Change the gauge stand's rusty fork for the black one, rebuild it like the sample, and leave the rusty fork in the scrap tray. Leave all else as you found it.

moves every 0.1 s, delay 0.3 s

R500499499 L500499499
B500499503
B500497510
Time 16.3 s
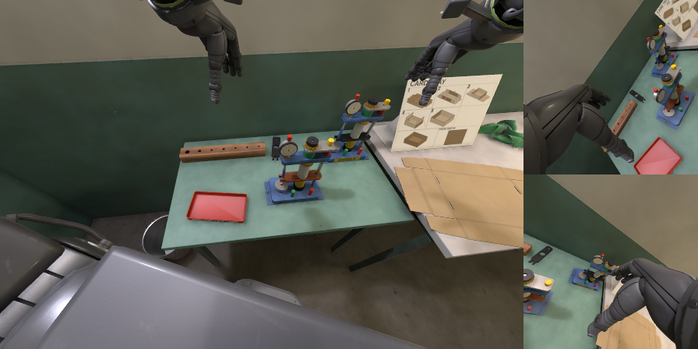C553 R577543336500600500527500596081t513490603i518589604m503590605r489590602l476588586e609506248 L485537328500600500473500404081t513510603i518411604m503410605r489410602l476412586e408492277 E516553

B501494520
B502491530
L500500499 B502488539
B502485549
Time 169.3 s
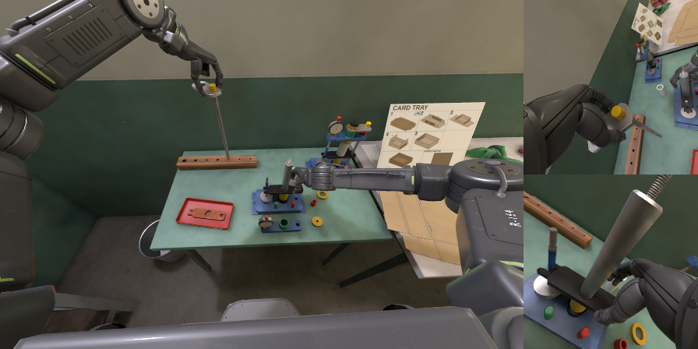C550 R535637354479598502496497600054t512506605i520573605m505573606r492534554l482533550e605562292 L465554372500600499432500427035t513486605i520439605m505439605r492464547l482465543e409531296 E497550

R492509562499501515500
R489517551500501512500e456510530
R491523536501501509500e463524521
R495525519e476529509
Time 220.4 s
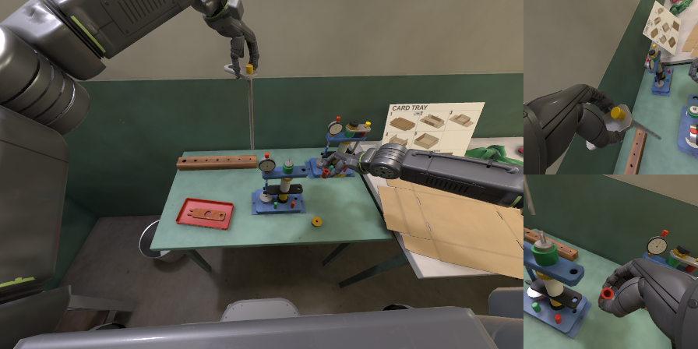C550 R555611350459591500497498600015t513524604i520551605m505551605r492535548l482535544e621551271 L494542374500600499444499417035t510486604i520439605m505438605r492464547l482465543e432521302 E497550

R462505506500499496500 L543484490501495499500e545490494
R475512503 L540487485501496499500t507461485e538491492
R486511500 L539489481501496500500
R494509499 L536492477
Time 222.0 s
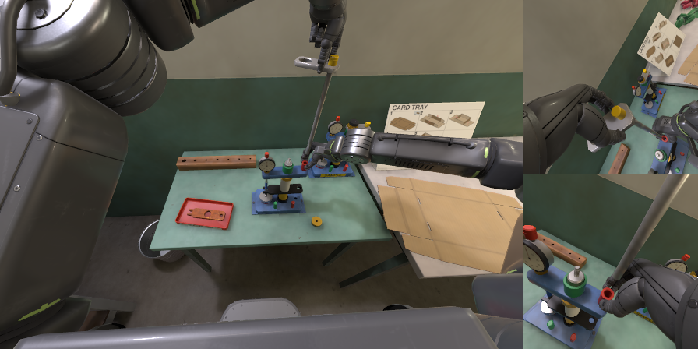C550 R538609353465594500495499600014t512524604i520551605m505551605r492536547l481536543e612548285 L534534356500600500454499411035t513486605i520439605m506438605r492464547l482465543e461512297 E497550

hold
hold
hold
R498499499 L497498498
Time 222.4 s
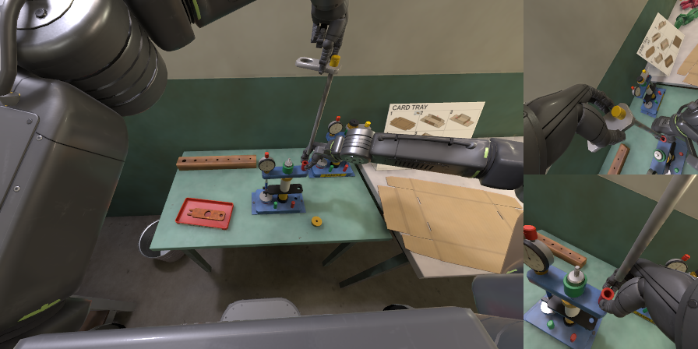C550 R538609353465594500495499600014t512524604i520551605m505551605r492536547l481536543e612548285 L534534355500600499453499412035t513486605i520439605m506438605r492464547l482465543e461512297 E497550

hold
hold
hold
hold
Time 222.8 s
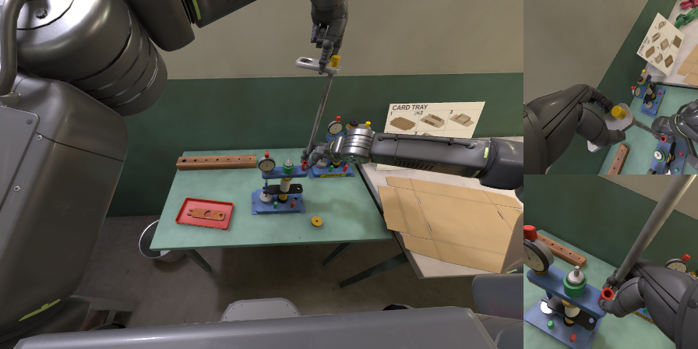C550 R538609353465594500495499600014t512524604i520551605m505551605r492536547l481536543e612548285 L534534355500600499453499412035t513486605i520439605m506438605r492464547l482465543e461512297 E497550

Rt502514495m501495498
hold
L498501497
L498504497
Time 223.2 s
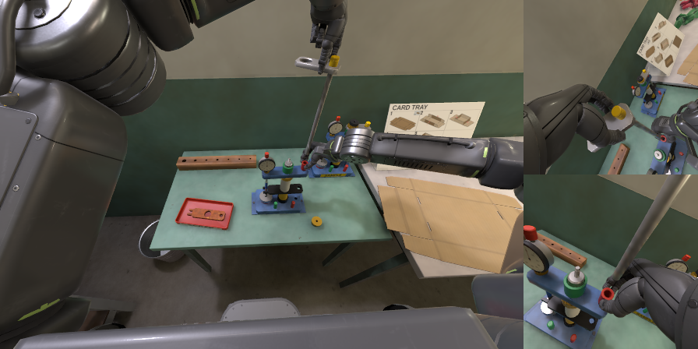C550 R538609353465594500495499600015t512524604i520551605m505552605r492536547l481536543e612548285 L534534355500600499453499412035t513486605i520439605m506438605r492464547l482465543e461512297 E497550

L498509497500499500500
R499500498501500501500 L498513497
R499500498501500502500 L499516497e494504502
R499501498 L499517497500499499500
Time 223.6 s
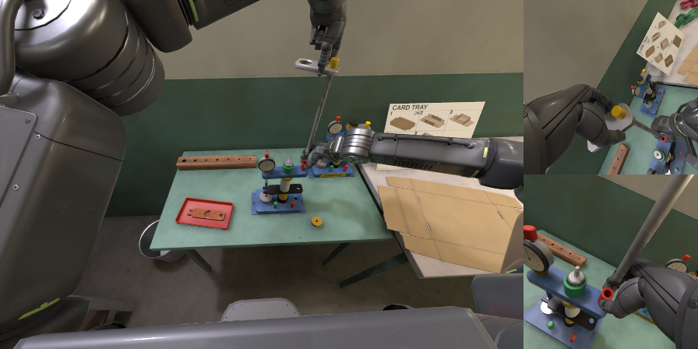C550 R538609353465594500495499600015t512524604i520551605m506552605r492536547l481536543e612548285 L534536355500600499454499411035t513486605i520439605m506438605r492464547l482465543e460512298 E497550

R499501498500500502500 L498513497
R500501498500500502500 L498508497t506461485i497519494m499518493
R499501498 L498504497500499500500
R499501498t503515496m499495499
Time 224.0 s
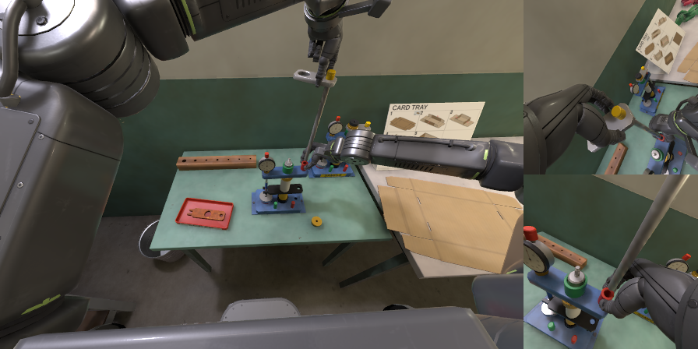C550 R538610353463593500495498600015t512524604i520551605m506552605r492536547l481536543e612549284 L534542355500600499455500411035t513486605i520439605m506438605r492464547l482465543e457513299 E497550

L499500498
hold
hold
Lt501461485
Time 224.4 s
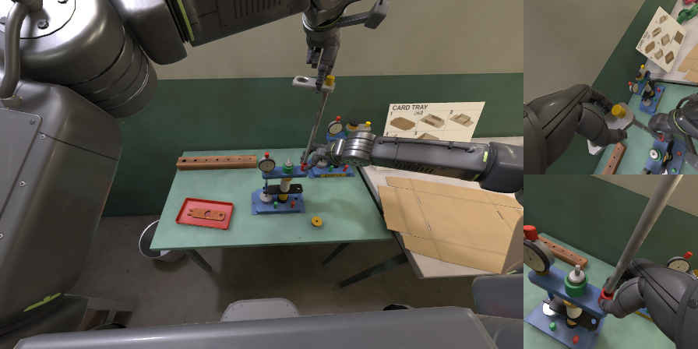C550 R538610353461592500495498600015t513524604i520551605m505551605r492536547l481536543e612549284 L534543355500600499456499410035t516486605i518438605m505439605r492464547l482465543e457514299 E497550

hold
Rt501511497i499493498m500496499
Rt500504499i499498499m500499499
Rt500499500i500501500m500501500
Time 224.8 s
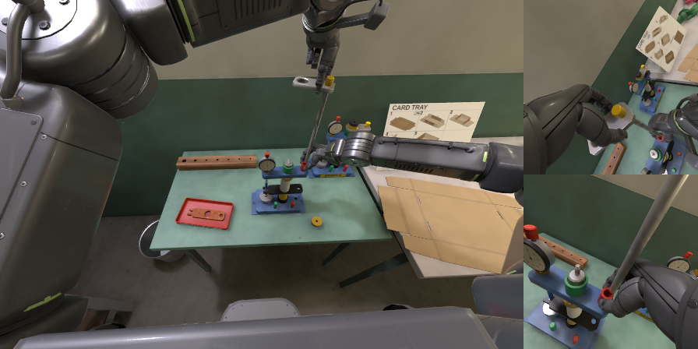C550 R538610353461592500495498600015t514524604i520551605m505551605r492536547l481536543e612549284 L534543355500600499456499410035t515486605i518438605m505439605r492464547l482465543e457514299 E497550

Rt500499500i500501500 Lt500461485i500520494
Rt500499500i500502500m500502500
Rt500498500i500502500m500503500
Rt500495500i500506500m500507500r500499501l500499501
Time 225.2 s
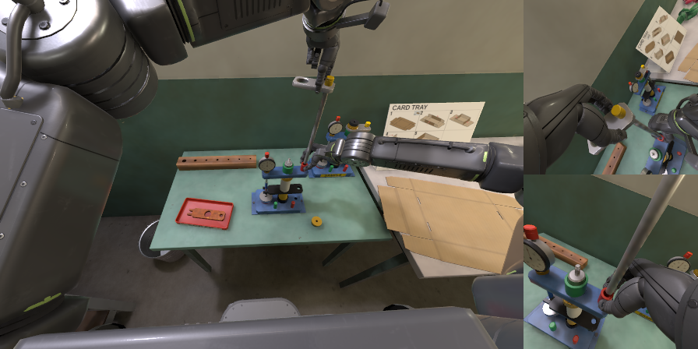C550 R538610353461592500495498600018t513522604i520553606m505552605r492536547l481536543e612549284 L534543355500600499456499410035t514486605i519439605m505439605r492464547l482465543e457514299 E497550

Ri500506500r500498503l501498504
Rt499499500r500499505l500499503
Rl501499504
Rr500500502l500499503 Lt506462485i497519494m499519493
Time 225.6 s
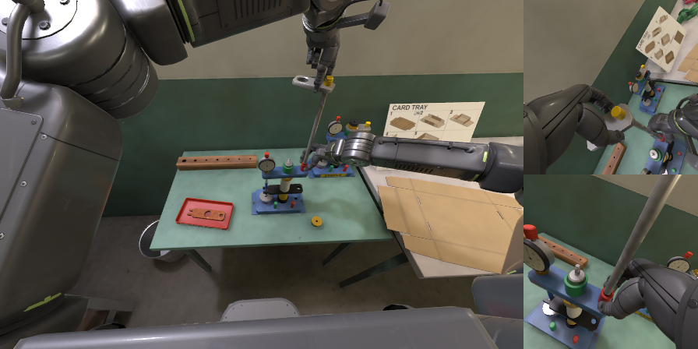C550 R538610353461592500495498600027t513518604i520558606m505559605r492534548l482534544e612549284 L534543355500600499455499410035t511486604i521439605m505438605r492464547l482465543e457514299 E497550

R499496499r500500502l500499503 L498497498
R499491499500500501500l500499502 L498497498500501500500
R499482499r500500502l501500501
R499474498500500502500r500500502l501500501
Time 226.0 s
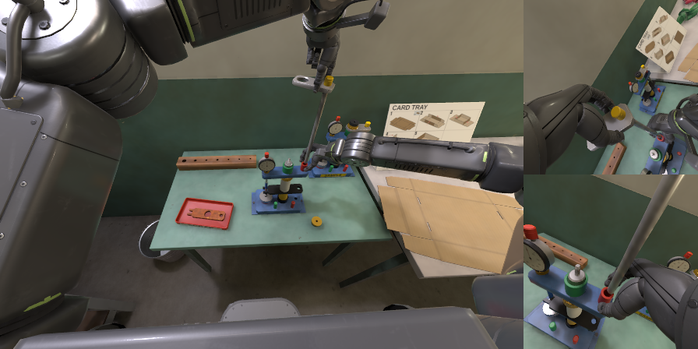C550 R538610353461592500495498600028t512519604i520560606m505560605r492534552l482533548e612549284 L534543355500600499455499410035t511486604i520439605m505438605r492464547l482465543e457514299 E497550

R499469498
R499469498500500502500r500500501
R499475498
R499483499499500501500
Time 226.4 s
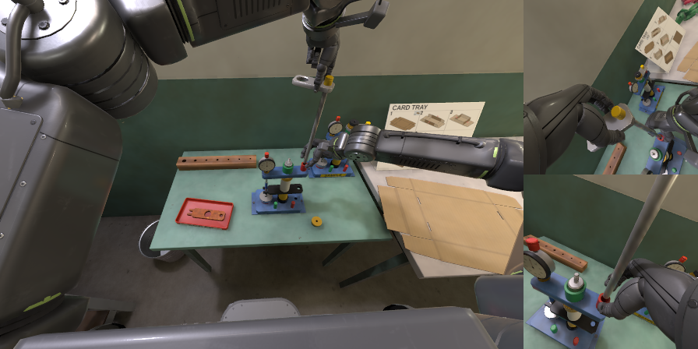C550 R538603353460592500495498600028t512519604i520560606m505560605r492534555l482533550e613547283 L534543355500600499455499411035t512486604i520439605m505438605r492464547l482465543e457514299 E497550

R499490499
R499495499
hold
hold
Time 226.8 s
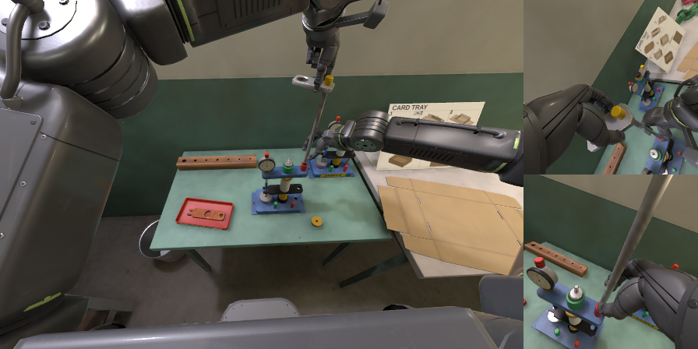C550 R538596353459591500495498600028t512519604i520560606m505560605r492534555l482533550e614545282 L534543355500600499455499411035t512486604i520439605m505438605r492464547l482465543e457514299 E497550

hold
Lt506462485
hold
hold
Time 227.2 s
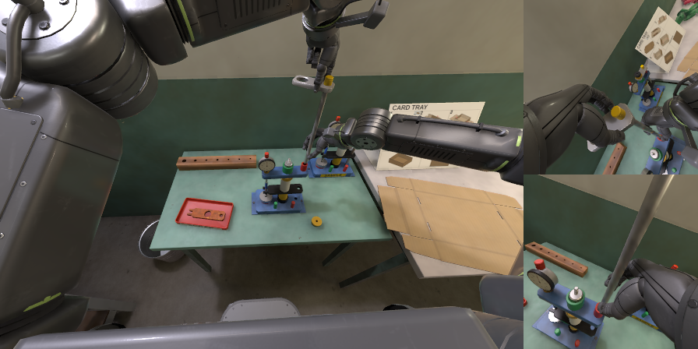C550 R538596353459591499495499600028t512519604i520560606m505560605r492534555l482533550e614544281 L534543355500600499455499411035t512486604i520439605m505438605r492464547l482465543e457514299 E497550

hold
hold
hold
hold
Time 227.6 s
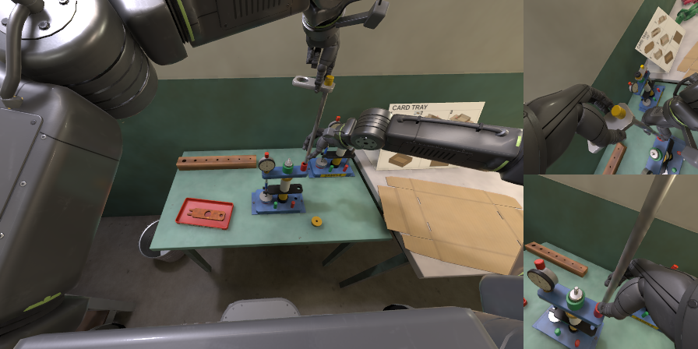C550 R538596353459591499495499600028t512519604i520560606m505560605r492534555l482533550e614544281 L534543355500600499455499411035t514486605i520438605m505439605r492464547l482465543e457514299 E497550

hold
hold
R499498499t500503500i500496500m500496500
Rt500505500i500494500m500494500
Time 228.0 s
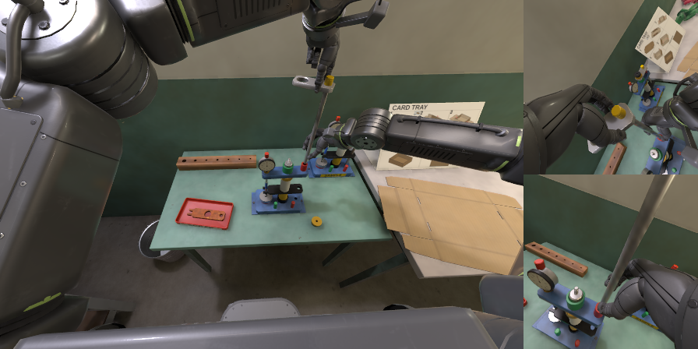C550 R538596353459591499495499600028t512519604i520560606m505560605r492534555l482533550e614544281 L534543355500600499455499411035t514486605i520438605m505439605r492464547l482465543e457514299 E497550

R499497499i500494500
Rt500504500i500494500m500494500 Lt502461485
R499497499t500503500i500494500m500494500
R499496499t500503500i500494500m500494500
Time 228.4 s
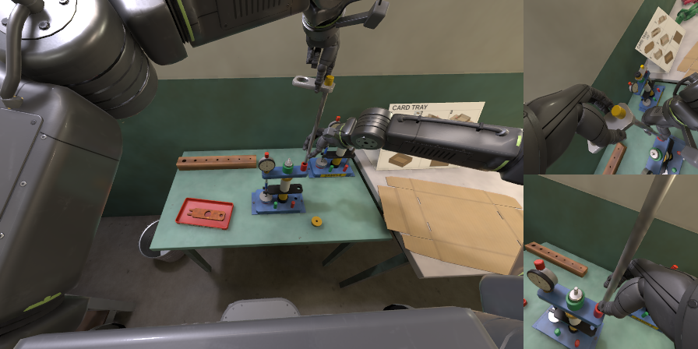C550 R538596353459591499495499600019t513523604i520555606m505555606r492534555l482533550e614544282 L534543355500600499455499411035t514486605i520438605m505439605r492464547l482465543e457514299 E497550

Rt500504500i500494499m500494499
R498497499t500504500i500494499m500494499
R498497499t500501500i500495500m500498500
Rt500505499i499499500m500498499
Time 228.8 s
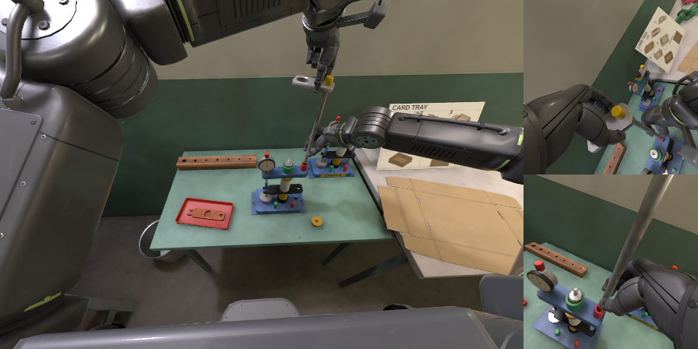C550 R538595354459591499495499600009t513526604i520547605m505548606r492534555l482533550e614544281 L534543355500600499455499411035t513486605i520439605m505438605r492464547l482465543e457514299 E497550

Rt501510497i498498499m499497498r500500498l500500498
R499498499t501513496i498497498m499495497
Ri499496498r500500498l501500498
Rt501512496i499493497m500493497r500500498l501500498
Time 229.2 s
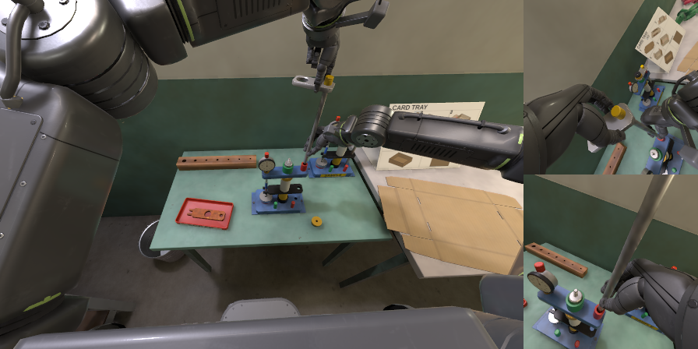C550 R538594354459591499495499600006t513527605i520545606m505547605r492534555l482533550e614544282 L534543355500600499455499411035t513486605i520439605m505438605r492464547l482465543e457514299 E497550

Rt501508498i500495499m500495498r500500498
Rr500500498l500500498
Ri499496499r500500498l500500498
Rr500500498
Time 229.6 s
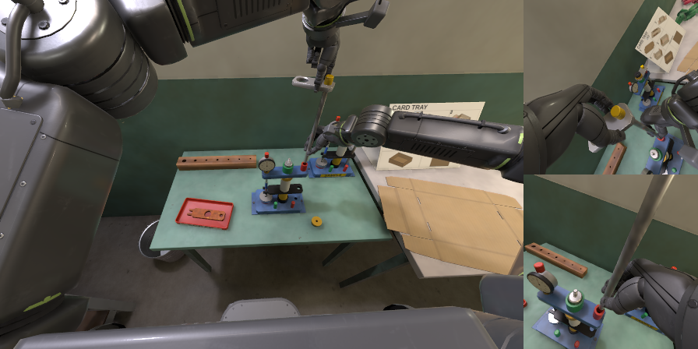C550 R538594354459591499495499600005t512528604i520544605m505546605r492534551l483533547e614544282 L534543355500600499455499411035t513486605i520439605m505438605r492464547l482465543e457514299 E497550

R499500498 L498499498
R499501497t501509497r499501498l500501499 L498500498
R498503497 L498502499
R498504496 L499504499
R498506497 L499505498
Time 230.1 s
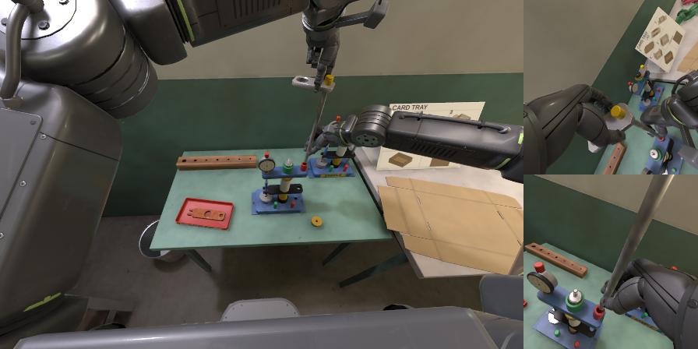C550 R538595354459591499495499600005t512528605i520544606m505546605r492534549l482533545e614544282 L534543355500600499455499411035t513486605i520439605m505438605r492464547l482465543e457514299 E497550

R499507497r500501499l500501499e498499502 L499507498
R499509498 L498509498
R500511498t501510497i499496498m500495498r500501499 L498511498501501500500
R500512498t501511497i499495498m500494498 L498512498
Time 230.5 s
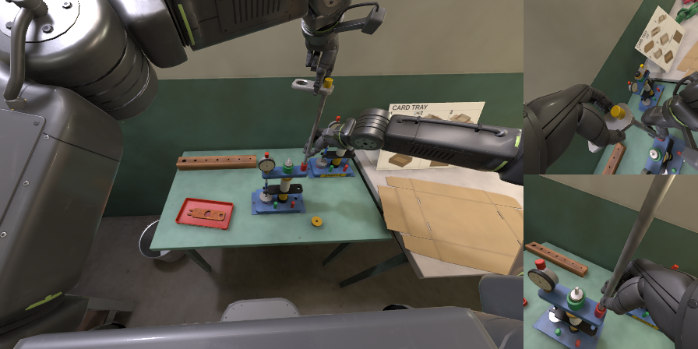C550 R537597353459591499495499600005t512528604i520544606m505546605r491535548l482534544e614545282 L534545355500600499455499411035t513486605i520439605m505438605r492464547l482465543e456515300 E497550

R500513498t501513496 L498513498
R500513498l500500499 L499512498
R500511498t501512496m499493497 L499511498
R499508498 L499508498e500502502
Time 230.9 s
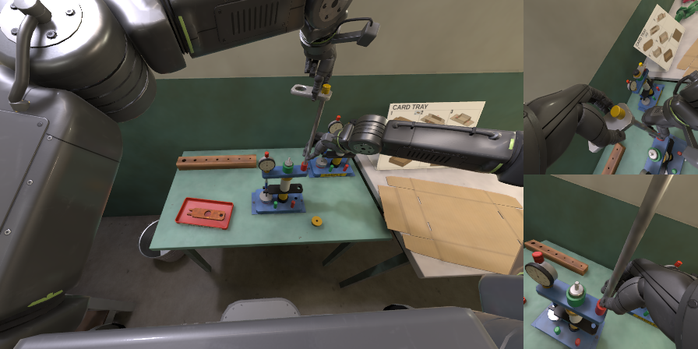C550 R538601353459591499495499600004t512528604i520544605m506546606r491536547l482535543e614545282 L534549355500600500454500411035t513486605i520439605m505438605r492464547l482465543e455516301 E497550

R499505498 L499505498e500501501
R499503498 L498502498e501501501
L498501498e501502501
Le501502501
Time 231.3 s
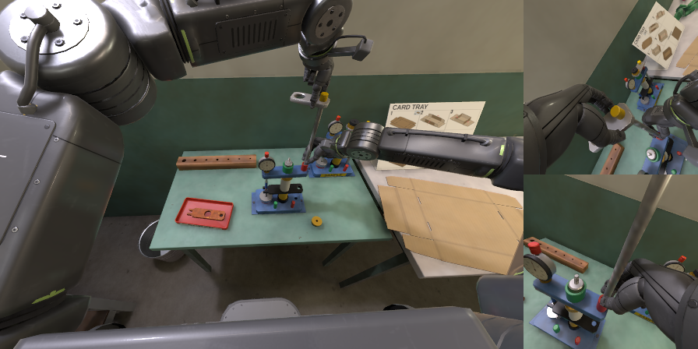C550 R538605353459591499495499600004t512528604i520544605m505546606r491536547l481535543e613547282 L534554355500600500454500411035t513486605i520439605m505438605r492464547l482465543e454517301 E497550

hold
hold
hold
R499500498t501509497i499496498m500495497
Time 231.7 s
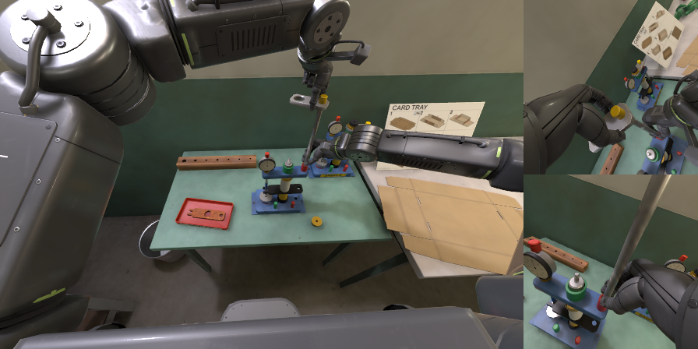C550 R538606353459591499495499600004t512528604i520544605m505546606r491536547l481535543e614547283 L534554355500600500454500411035t513486605i520439605m505438605r492464547l482465543e454518302 E497550

Rt500503499i499499499m500498499
Rt500499500i500501500m500501500
Rt500499500i500501500m500502500
Rt500499500i500502500m500502500
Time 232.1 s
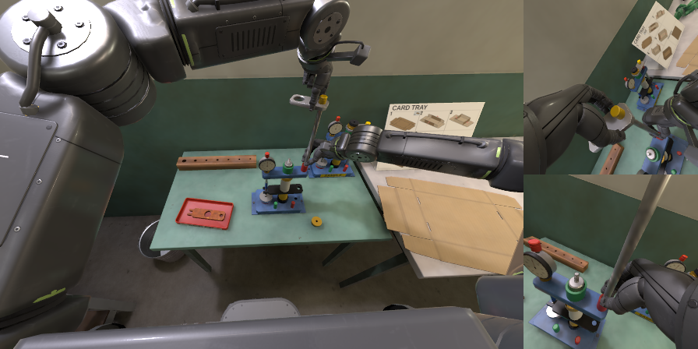C550 R538606353459591499495498600005t512528604i520544605m505546605r491536547l481535543e614547283 L534554355500600500454500411035t513486605i520439605m505438605r492464547l482465543e454518302 E497550

Rt500498500i500502500m500503500
Rt500495500i500507500m500508500r500500501l500500501 L499498498
Rt500490500i500513500m500515500r500498503l501498502
Rt500486500i500517500m500521499r500499505l500499503
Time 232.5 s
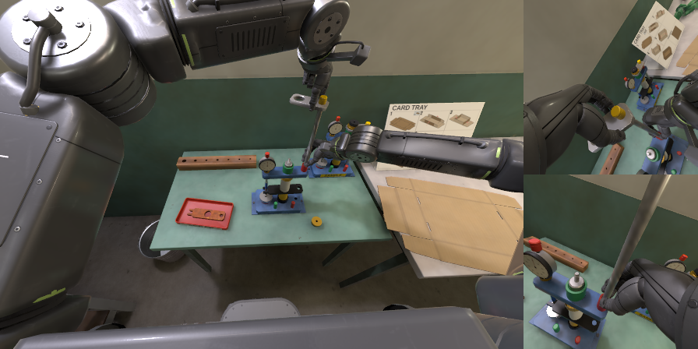C550 R538606353459591499495499600009t512526604i520547605m505548605r491536547l481535543e614547283 L534555355500600500454500411035t513486605i520439605m505438605r492464547l482465543e454518302 E497550

Rt500483500i500518500m500518500r500499503l501498504
Rt500486500i500515500m500512500r500500502l501500505
Rt500493500r500500502
Rm500501500
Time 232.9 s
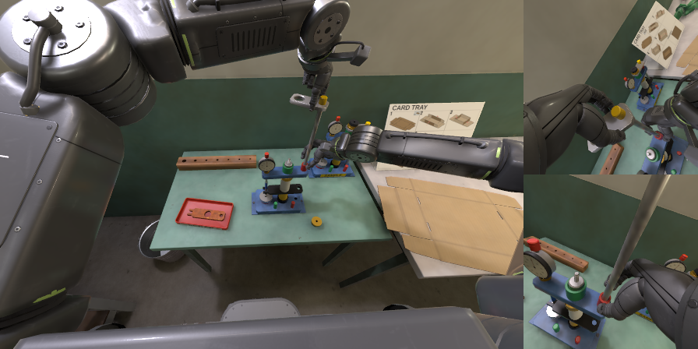C550 R538606353459591499495499600043t512512605i520565606m505569605r492534551l482533546e614547282 L534555355500600500454500411035t513486605i520439605m505438605r492464547l482465543e454518301 E497550

Rr500500502l500500501
Rr500500502 L499499498
R503499499 L498502498500499500500
R508499499 L498507498500497500500
R518499499 L498516497500494500500e501513506
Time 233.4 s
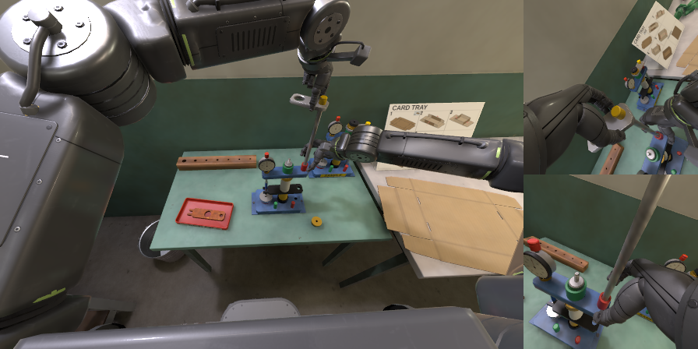C550 R538606353459591499495499600057t512504605i520574605m505573605r492534554l482533550e614547282 L534555355500600500454500411035t513486605i520439605m505438605r492464547l482465543e454518301 E497550

R528499499 L499526497500491500500e501516506
R539504496500500498500 L499535496500488500500e503520508
R544510492501500496500 L499540496500485500500e504523508
R535523480501500491500 L499541495500485500500
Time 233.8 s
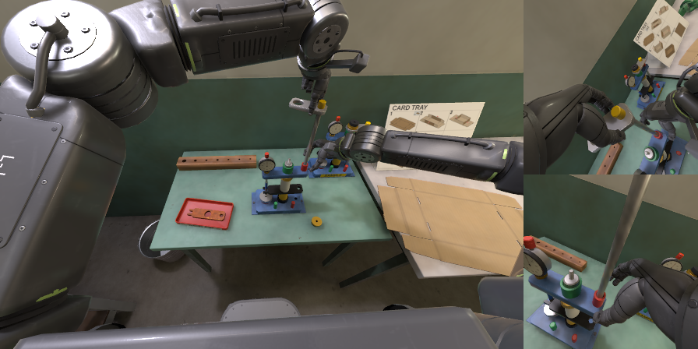C550 R543606353459591499495499600057t512504605i520574605m505573605r492534555l482533550e616547279 L534560355500600500459500409035t512486605i520439605m505438605r492464547l482465543e454521303 E497550

R520536469501501486500 L499539496500486499500
R505546462500501482500 L498533496500489500500
R497549460501501481500 L497527497500491500500
R494550460501501481500 L497523497500492500500e506521505
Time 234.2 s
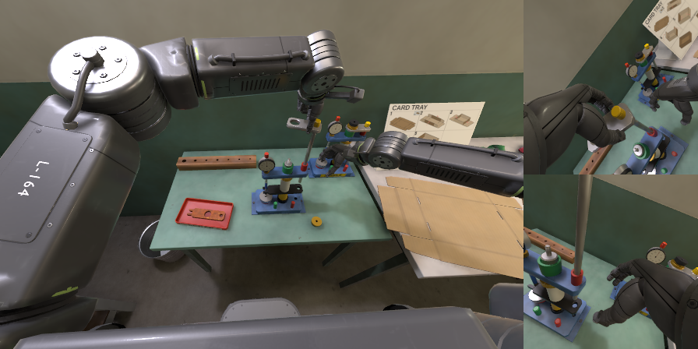C550 R556613348466594500495498600057t512504605i520574605m505573605r492534555l482533550e620550271 L534574354500600500475500403035t512486605i520439605m505438605r492464547l482465543e455528305 E497550

R494550462501501483500 L498524498500491500500e506522504
R495550468501501486500 L499530497500489500500e509524504
R496549475501500489500 L499535497500488500500e511519502
R497547481500500492500 L499536496500488500500e512525503
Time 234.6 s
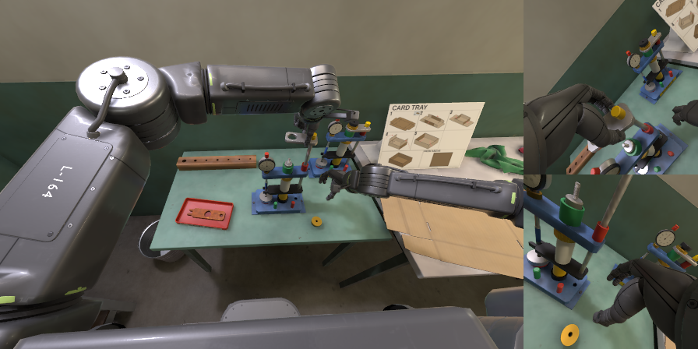C550 R556630335488599501497498600057t512504605i520574605m505573605r492534555l482533550e620556272 L533584354500600499486499401035t512486605i520439605m505438605r492464547l482465543e457534307 E497550

R497546487500500494500 L499532497501489500500e510526502
R498542492 L499525497
R498538495e487519513 L499518498501496500500
R499528497 L499512498
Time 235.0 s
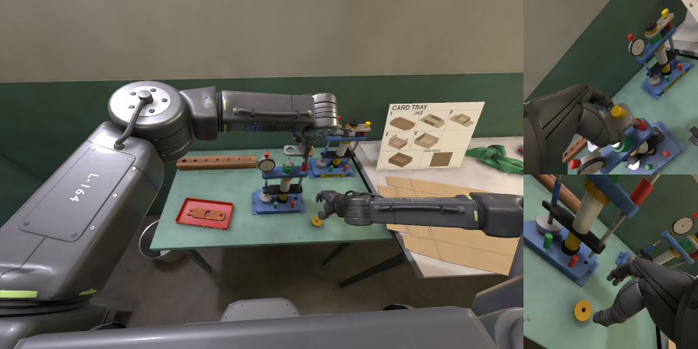C550 R555647328499600502497498600057t512504605i520574605m505573605r492534555l482533550e616563278 L533596353500600499500499400035t512486605i520439605m505438605r492464547l482465543e460542308 E497550

R499518498 L499508498
R499508499 L499505498
R500504499
hold
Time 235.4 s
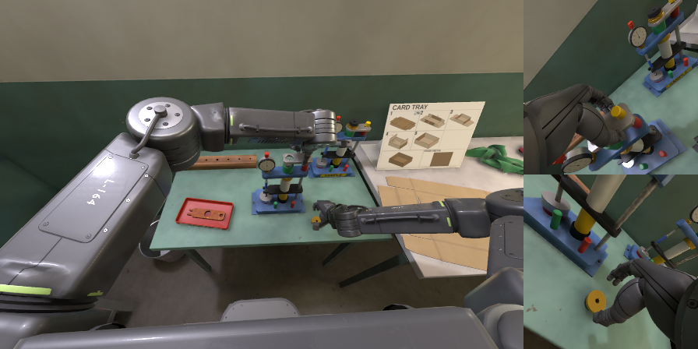C550 R555658327500600502497498600057t512504605i520574605m505573605r492534555l482533550e612568281 L533602353500600500503500400035t512486605i520439605m505438605r492464547l482465543e461545308 E497550

hold
hold
hold
hold
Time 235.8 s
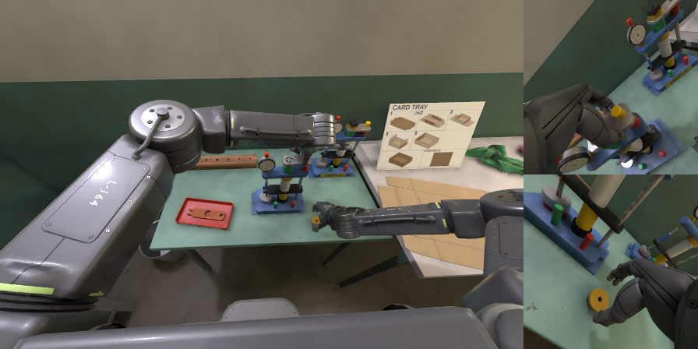C550 R555659327500600502497498600057t512504605i520574605m505573605r492534555l482533550e612569281 L534603353500600500503500400035t512486605i520439605m505438605r492464547l482465543e461546308 E497550

hold
L499497499
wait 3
R499501499t500502500i499498500m500497500 L499499499500499500500
R499505499t500504500i499495500m500495500 L499501499
R499510499m500495500 L498503498
R500514499t500504500i500496500m500495500 L498504498500499500500
R500513499t500504500i500495500m500495500 L498505498t505462485i498520494
R500510499t500504500i500495500m500495500 L499505499e501510500
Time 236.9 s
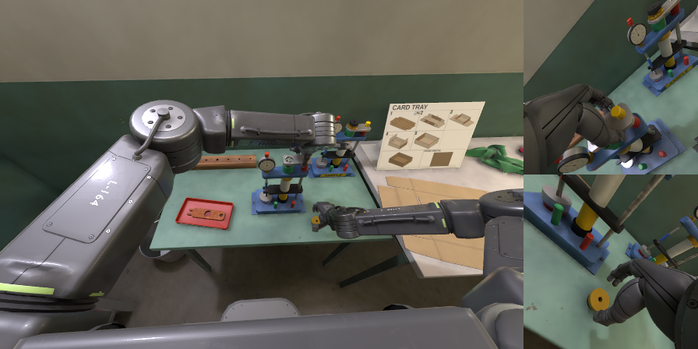C550 R555660327500600502497498600051t512507605i520570605m505570605r492534555l482533550e612570282 L534603353500600500504500400035t512486605i520439605m505438605r492464547l482465543e462546308 E497550

Rt500504500i500495500m500495500 L499504498e500514501
Rt500504500i500495500m500495500 L499503498
Rt500504500i500495500m500495500
Rt500499500i500495500m500501500
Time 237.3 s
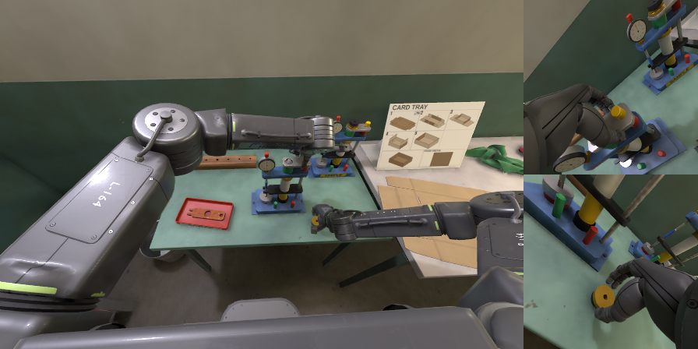C550 R555664327500600502497498600040t512511605i520565605m505564605r492534555l482533550e610572282 L533606353500600500505500400035t513486605i520439605m505438605r492464547l482465543e462549308 E497550

Rt500502500i500499500m500499500
Rt501508499i500498499m500497499
Rt501513498i500496499m500494498r500500498l500500498
Rt501510499i500496499m500496499
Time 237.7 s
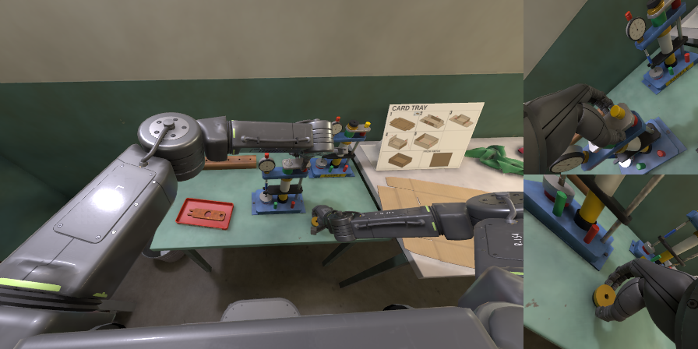C550 R556665327500600502497498600037t512511605i520560606m505562605r492534555l482533550e610573282 L533607353500600500505500400035t513486605i520439605m505438605r492464547l482465543e462551308 E497550

Ri499495499m500495499r500500498l501500498
Rt500509499r500500498l501500498
Rr500500498
hold
Rt501511498i500495499r500500498l500500498
Rm500494498r500500498
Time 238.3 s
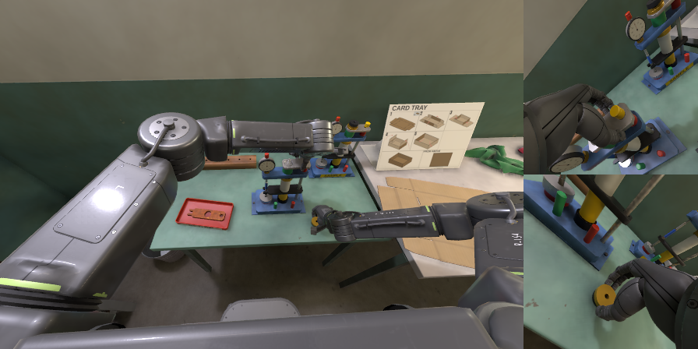C550 R556665327500600502497498600035t512513605i520560605m505561605r492534551l483533547e610573282 L533607353500600500505500400035t513486605i520439605m505438605r492464547l482465543e461551308 E497550

Rr500500498l500500498
Ri499494499r500501498l500501498 L499500499t503470491i499515496m500514495
Lt501489499i499505499m500505499
Rt500512498 Lt500501500i500499500m500499500
Rr500501499l500501499 L499499498t500501500i500499500
Lt500501499i500498500m500498500
Rt501513498 Lt500501500i500498500m500498500
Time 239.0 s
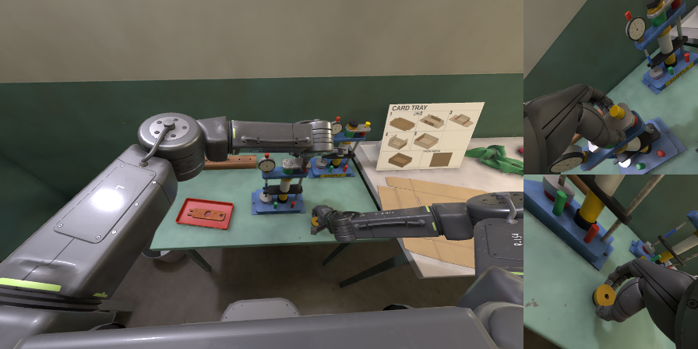C550 R556665327500600502497498600035t513513604i520560605m505561605r492535548l482534543e610573282 L533607353500600500505500400037t513488605i519438605m505437605r492464547l482465543e462551308 E497550

Rr499501499 Lt500505499i500495500m500495500r500501501l500500501
Rm500494498 Lt500508500i500490500m500490500r500500503l500501503
Li500491500r500501503
Lt500503500i500495500m500495500r500503504l501501504
